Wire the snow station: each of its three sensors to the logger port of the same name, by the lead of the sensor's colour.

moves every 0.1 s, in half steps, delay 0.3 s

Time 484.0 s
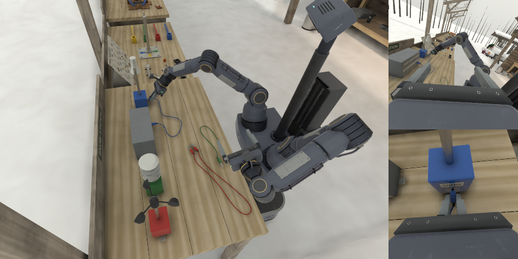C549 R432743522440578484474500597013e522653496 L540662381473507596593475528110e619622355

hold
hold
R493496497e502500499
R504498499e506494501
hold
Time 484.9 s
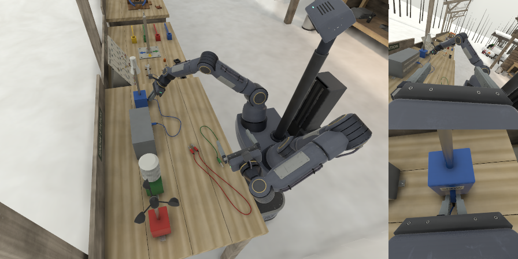C549 R430743522440578484474500597013e521654495 L540662380473507596593475528110e619622355

L494514509494498499460
R507496500 L485530520489496498460
R522494504 L472548533483494497460
R540492509500498500500 L462566545478492496460
R562486514500492500500 L457576551474490493460
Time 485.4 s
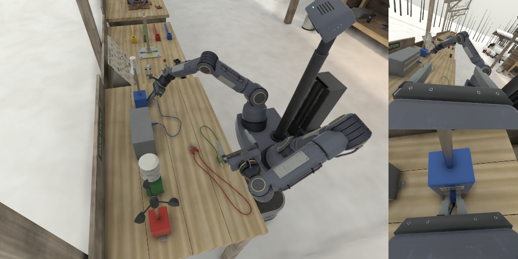C549 R431743522439578484474500597021e521654495 L539664382472510595592475530099e619622355

R582480515500486500500 L453582551471490493460
R595470508500476500500 L451582552471490493470
R600460495500468500500e554444524 L450586555468488492500
R599454475500464500500 L452586554468488492500
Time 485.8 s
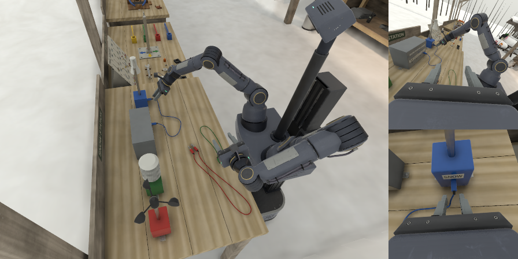C549 R440741524440578482471500596029e525649498 L531678391467525591589477538052e616623354

R594456454501462497500 L453586551469488494500
R591460441501462497500 L451586550471488493500
R586462435501464497500 L453588548471488493500
R580466436500466500500 L456590546471488493500
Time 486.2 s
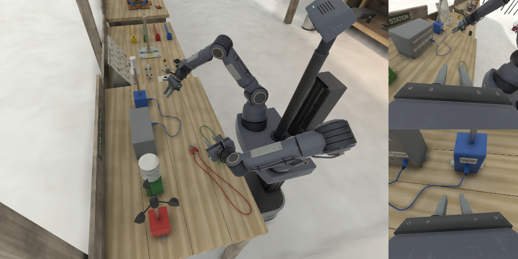C549 R460733521445577469451500587029e537637503 L520696403463546581585482549029e608624352

R570472443500470500500 L460592541469490494500
R555478456501476497500 L462596540468490492500
R535486469501484497500 L464594536471488493500
R518492483 L468590531474488493500
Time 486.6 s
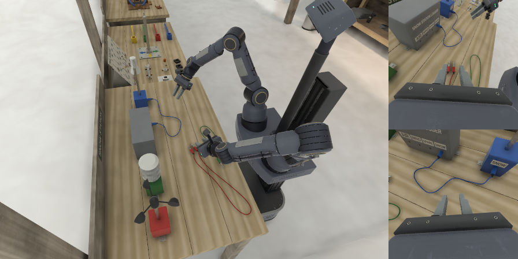C549 R477726508454578457431499572029e550627504 L510714413460563567581489558029e594628352

R508496494500496500500 L473580525478492496500
L483560518486494497500
L491542511
R503498498 L498520504
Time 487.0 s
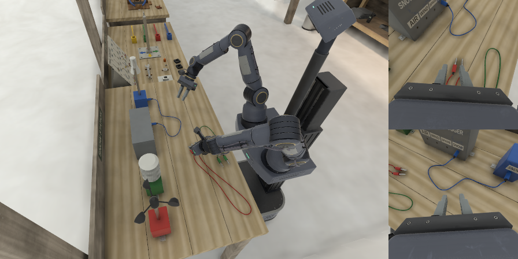C549 R483724503459578453424500565029e557623505 L503734420460577550576498565029e576631362

L501508502
hold
hold
hold
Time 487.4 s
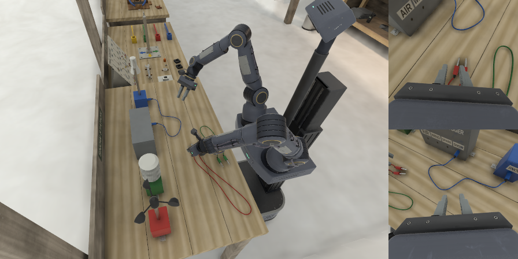C549 R483724503460578453424500565029e558623505 L501741422459579546575500567029e568635368

hold
hold
L503498498
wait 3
L505508504498512501495
L510518508498522501500
L510530508500524500500
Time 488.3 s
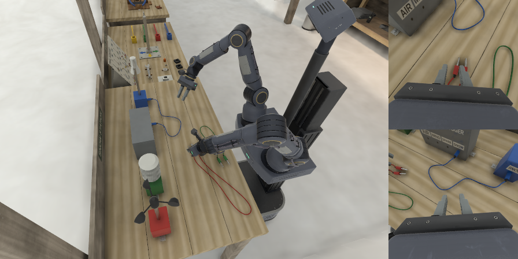C549 R483723503460578453424500565029e558623505 L501741422459579546575500567029e568635367

L508534504500522500500
L506534501500514500500
L503526501
L502516499
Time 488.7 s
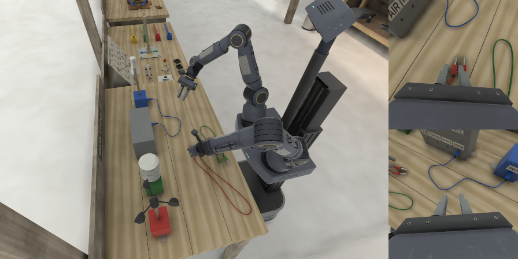C549 R483724503460578453424500565029e558623505 L502745423465579550582500557024e565639365

hold
hold
L503498501500500500476
hold
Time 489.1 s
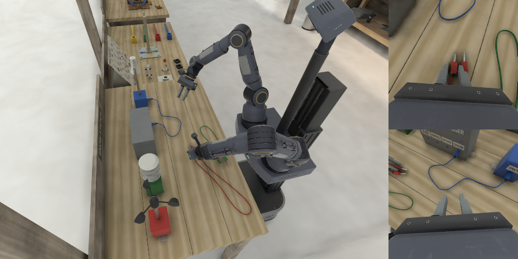C549 R483724503460578453424500565029e558623505 L503751424468579552585500552024e561644363

hold
hold
hold
hold
L502496499
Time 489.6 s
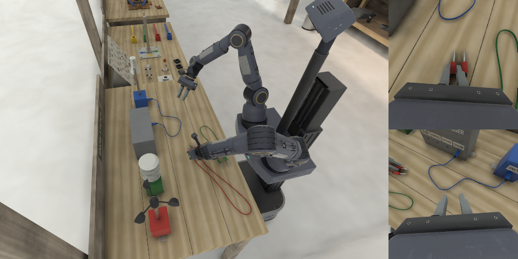C549 R483724503460578453424500565029e558623505 L503751424468579552585500552014e560644363

L500482500
L498468501501496502500
L495458503504486502500
L492458506505476504500
L485456510506468506500
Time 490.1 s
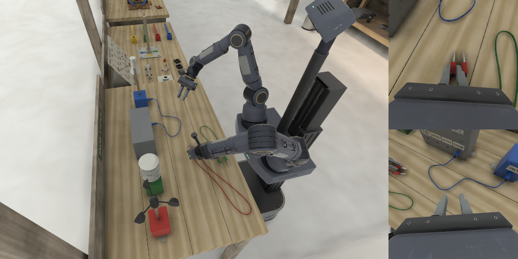C549 R483724503460578453424500565029e558623505 L502749424468579552585500552014e561643363

L481456515507464507500
L476460521507464507500
L471468525504464507500
L467476530504462507500
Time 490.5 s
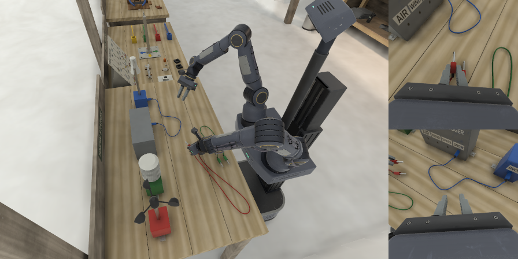C549 R483723503460578453424500565029e558623505 L500740425456576548574500567014e566638365

L465484531503462505500
L465492531502464503500e489490584
L465496531501464502500e493490601
L466498532498462501500e497494610
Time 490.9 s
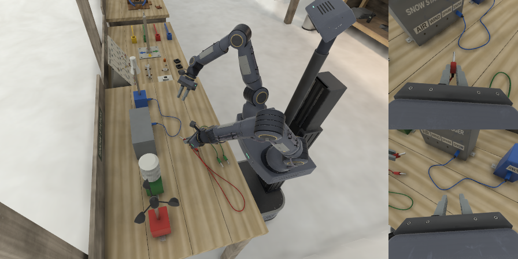C549 R483724503460578453424500565029e558623505 L493735431442572537554500584014e567634372

L465498531497462499500e503500616
L465498531499462498500e508506615
L466498528501462497500e500516594
L466502525499462496500e483528557
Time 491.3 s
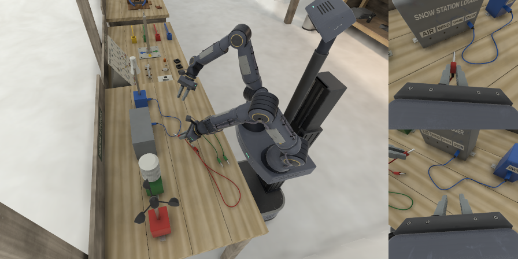C549 R483723503460578453424500565029e558623505 L485734438433572520530500596014e565633391

L465510519500464493500e468538531
L463516513501464490500e460546522
L463520506503464491500
L468522500502468492500
